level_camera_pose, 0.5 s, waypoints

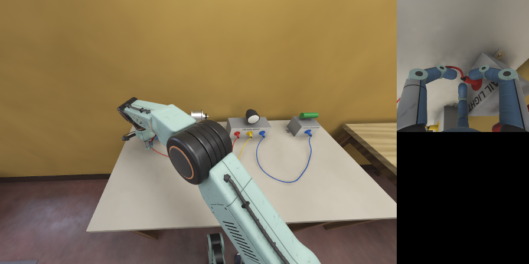R -244 542 450, -1 97 23, -3 -23 97, 25, tips 0 -20 132, 17 10 132, -18 10 133. Base. Head -2 46. Camera 582, 0 72 69, 100 0 0
R439636362499597523497477597025t500500500i500500500m500500500 B500500500 E500500

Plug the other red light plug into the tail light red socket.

R439630360499597522497478597048t500488501i511506501m489507501 E500499
